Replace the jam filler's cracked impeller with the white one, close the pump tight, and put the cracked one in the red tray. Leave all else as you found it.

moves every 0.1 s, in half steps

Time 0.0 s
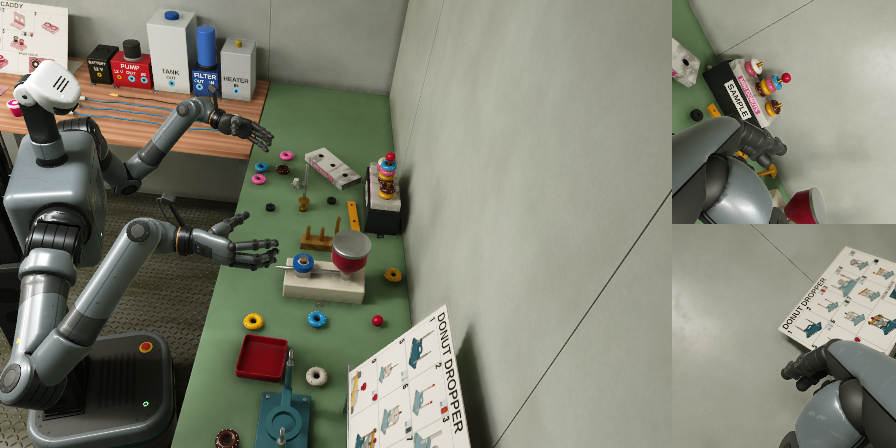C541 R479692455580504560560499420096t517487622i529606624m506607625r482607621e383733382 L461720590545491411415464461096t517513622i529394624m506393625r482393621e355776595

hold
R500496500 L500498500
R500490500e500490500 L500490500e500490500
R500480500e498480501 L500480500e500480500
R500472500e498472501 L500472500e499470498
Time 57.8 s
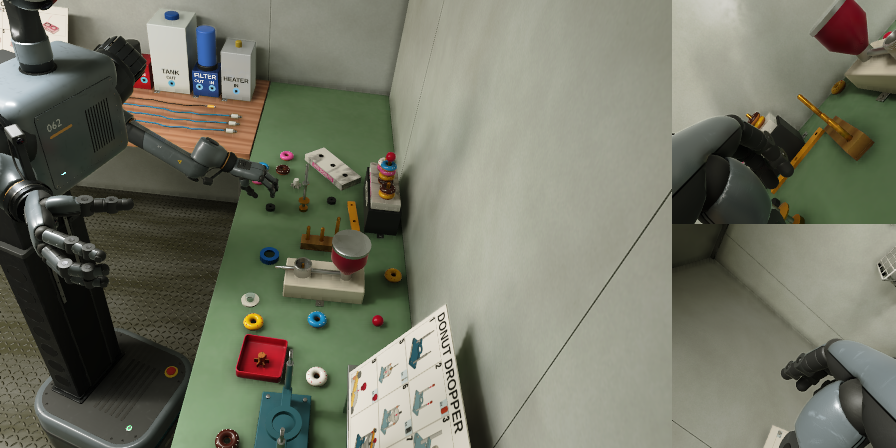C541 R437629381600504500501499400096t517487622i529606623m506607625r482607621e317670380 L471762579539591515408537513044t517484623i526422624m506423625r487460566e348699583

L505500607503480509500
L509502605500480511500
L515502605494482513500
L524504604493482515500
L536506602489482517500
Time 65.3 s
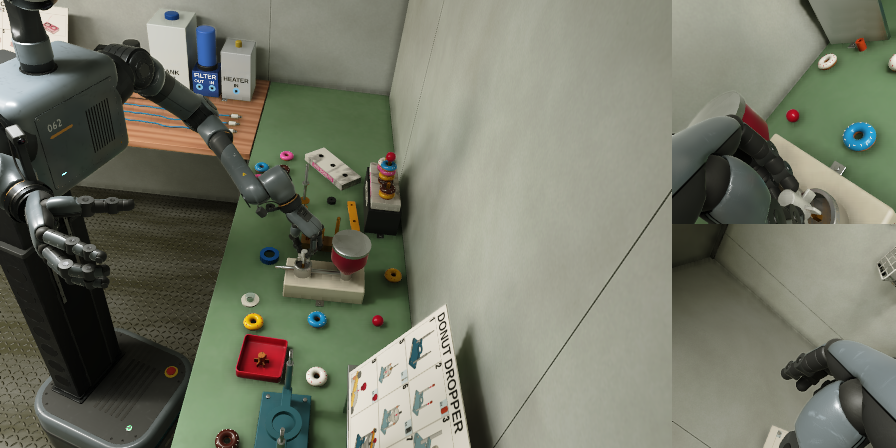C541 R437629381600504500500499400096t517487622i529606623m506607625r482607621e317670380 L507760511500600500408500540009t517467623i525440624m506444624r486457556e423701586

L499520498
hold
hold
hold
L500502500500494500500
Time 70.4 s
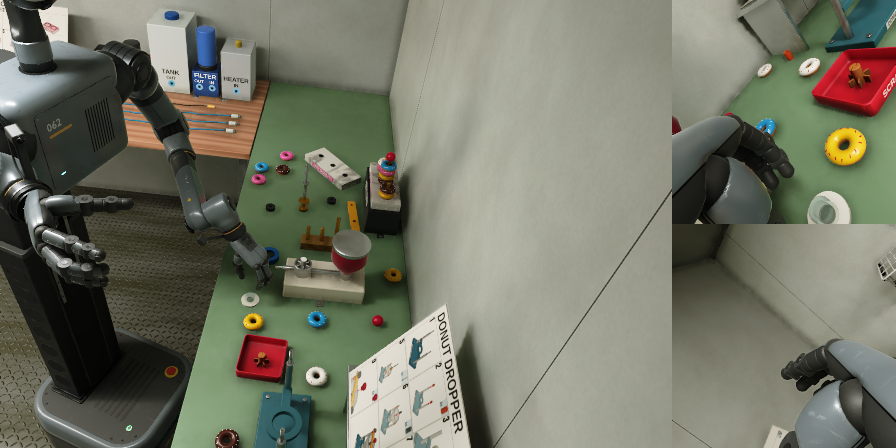C541 R437629381600504500500499400096t517487622i529606623m506607625r482607621e317670380 L472775494502600499412502547044t517484624i526423625m506423625r487460567e403712581

L497522499
L500506500
hold
hold
L502518493t500496500i500504500m500504500
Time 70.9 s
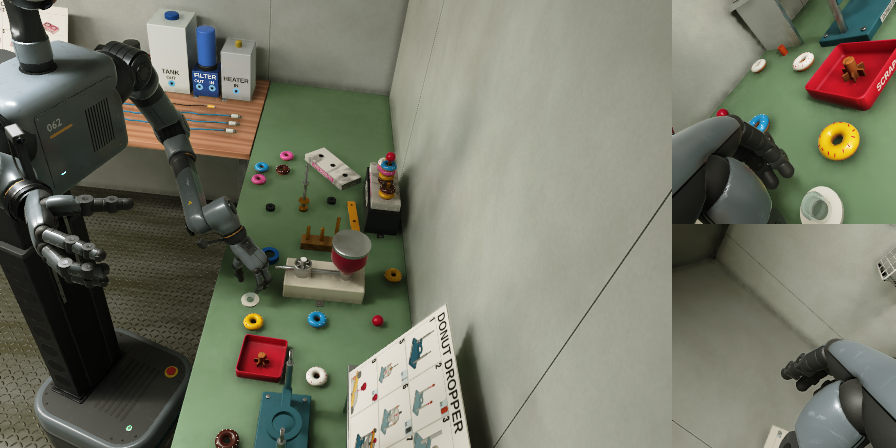C541 R437629381600504500500499400096t517487622i529606623m506607625r482607621e317670380 L471778494500600500412500547044t517484624i526423625m506423625r487460567e403713580

L502536489i500502500m500502500
L502540489t500492499i500504499m500504499r500500498
L502536493t500499500i500501500m500501500r500501500
L501532497t500496499i500503499m500503499r500500499
L500530500t500502500i500500501m500500501r500500501
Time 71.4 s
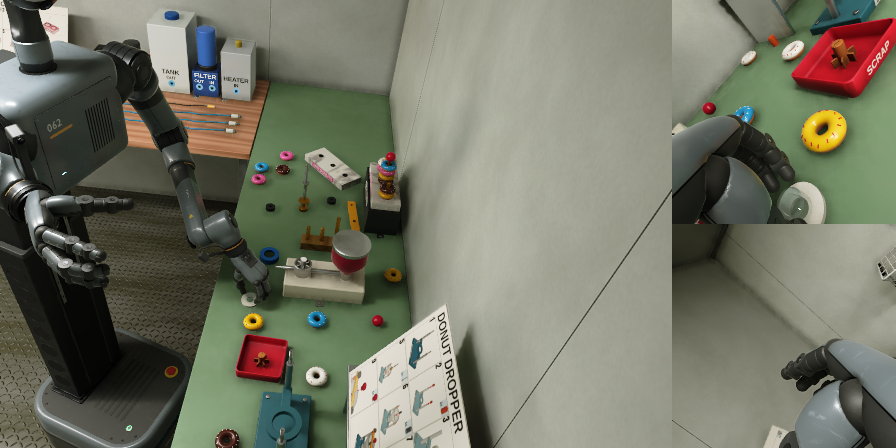C541 R437629381600504500500499400096t517487622i529606623m506607625r482607621e317670380 L472789492500600500412500547033t517478623i526428624m506427624r487460566e403715575

L500518500
Li500499500m500499500
hold
Lt500498501i500505500m500504500
Lt500496500m500505500
Lt500495500i500505500m500505500
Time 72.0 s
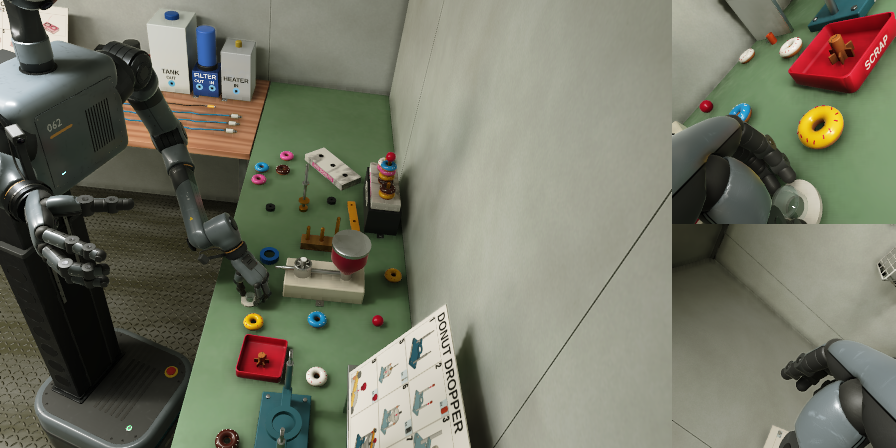C541 R437629381600504500500499400096t517487622i529606623m506607625r482607621e317670380 L472790492500600500412500547033t517479624i526429625m506429625r487460567e403716574

Lt500499500i499506500m500501500
Li499506500
Lt500497499i500502499m500502499
Lt501491498i500503498m500504498r500500499
Lm500504499r500500497
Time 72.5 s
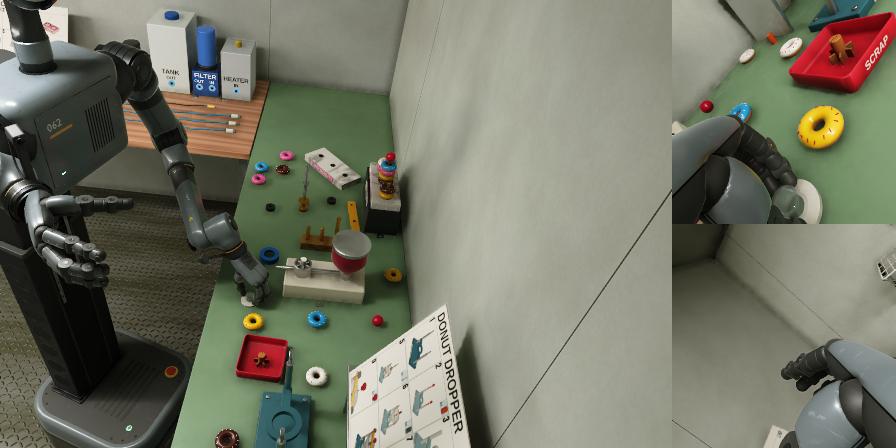C541 R437629381600504500500499400096t517487622i529606623m506607625r482607621e317670380 L472790492500600500412500547026t517476623i525435624m506432624r487460567e403716575

Lt501493499i500502500
Lt500494499i500504499r500500497
Lt500498500i500504500r500500497
Lt500498500m500501500r500500497
Lt501497500i500504499r500500497
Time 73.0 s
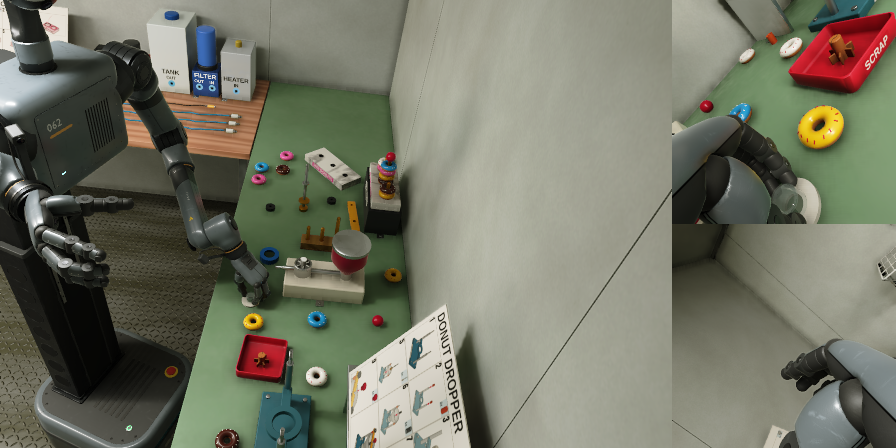C541 R437629381600504500500499400096t517487622i529606623m506607625r482607621e317670380 L472790492500600500412500547022t517473623i525435625m506434624r487460562e403716575

Li500503499
Lt500499500i500501500r500500501
Lt500501500i500499500m500499500
Li500498500m500498500
Lt500502500i500498500m500497500
Lt500503500i500497500m500496500
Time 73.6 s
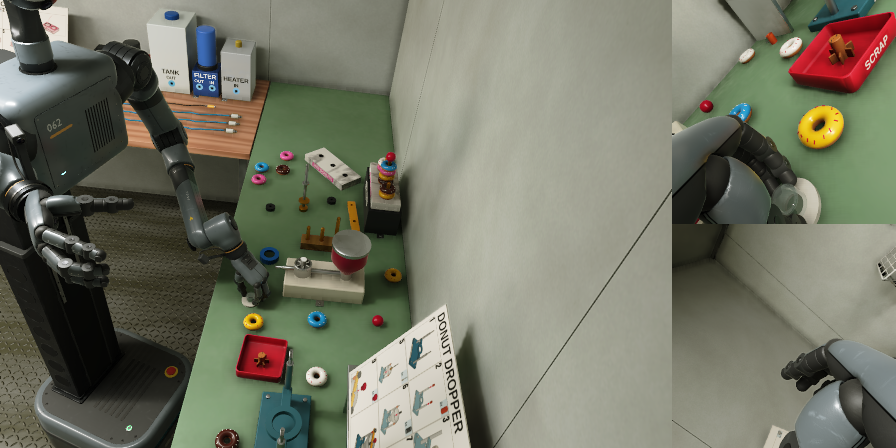C541 R437629381600504500500499400096t517487622i529606623m506607625r482607621e317670380 L472790492500600500412500547024t516475623i525434625m506434624r487460561e403716575

Lt500504500i500495500m500495500
Li500495500
Lt500501500i500495500m500498500
hold
hold
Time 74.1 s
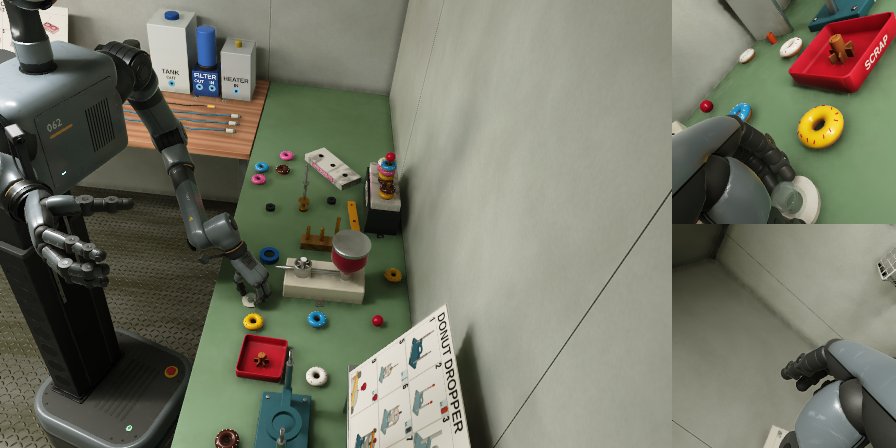C541 R437629381600504500500499400096t517487622i529606623m506607625r482607621e317670380 L472790492500600500412500547034t516478623i526427624m506428624r487460562e403716574

Li500501500
Lt500501500i500499500r500500503
Li500499500m500499501r500500504
Li500499500
L500498500t500503500i500498500m500496500r500500502
L498486501t500505500i500496500m500494500
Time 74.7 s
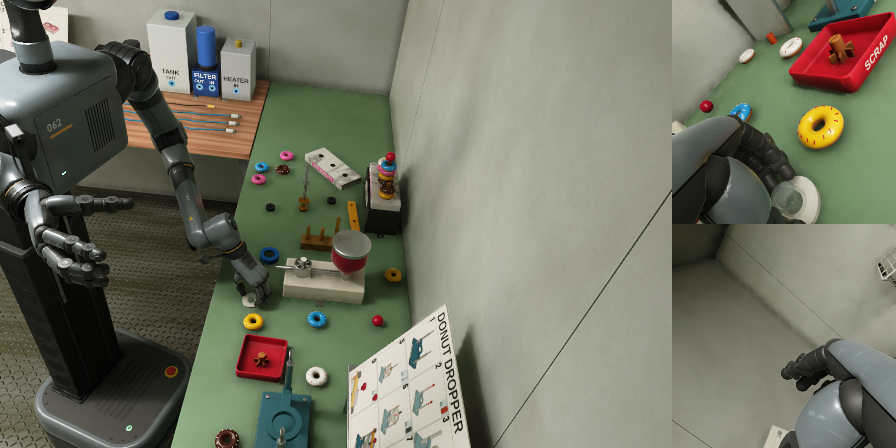C541 R437629381600504500500499400096t517487622i529606623m506607625r482607621e317670380 L472790492500600500412500547036t516479623i526426625m506427625r487460565e403716574

L498472501m500496500r500500501
L501462502
L501460504e511488519
L501462508e510486522
L500468513
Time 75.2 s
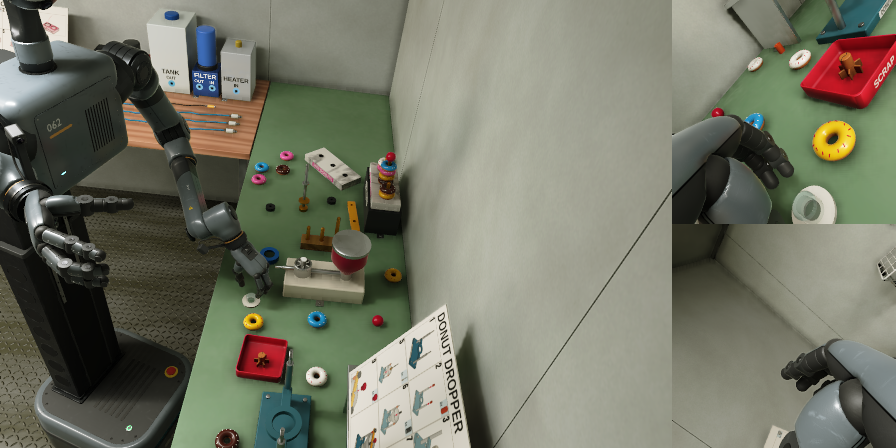C541 R437629381600504500500499400096t517487622i529606623m506607625r482607621e317670380 L472780493500600500412500547044t516484623i526422625m506423624r487460566e404713579

L500482511
hold
hold
hold
L504518492t501499500i500501500m500501500
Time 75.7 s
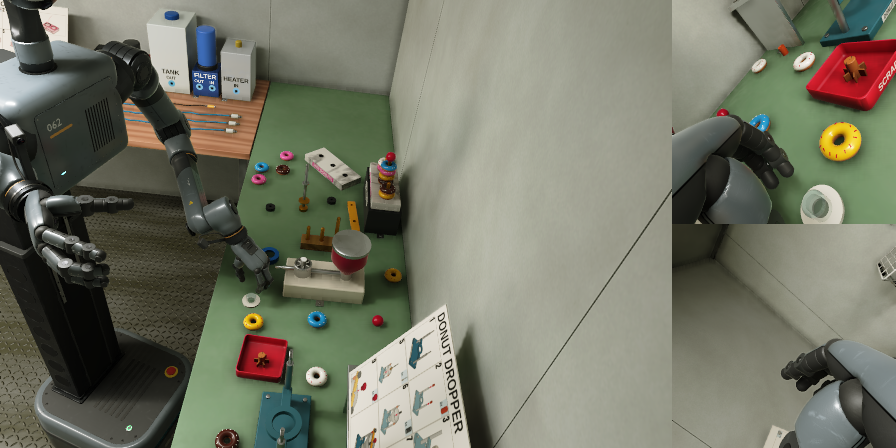C541 R437629381600504500500499400096t517487622i529606623m506607625r482607621e317670380 L472778494500600500412500547044t516484623i526422625m506423624r487460566e404712580

L503536486t501494500i500502500m500502500
L502540489t500497500
L500538494t500498500
L500534496t500494499i500504499m500503499r500500499
L500528500t500501500i500501500m500501500r500500501
